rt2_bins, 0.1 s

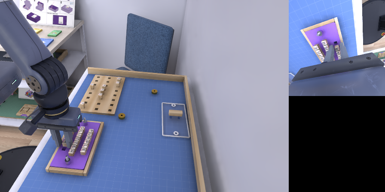R 451 -137 48, -1 0 -100, -100 -1 1, 21. Base. Camera 689 -509 518, -4 80 -60, 100 8 5

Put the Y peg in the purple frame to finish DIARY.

0 128 131 135 128 128 128 207 128 128 128
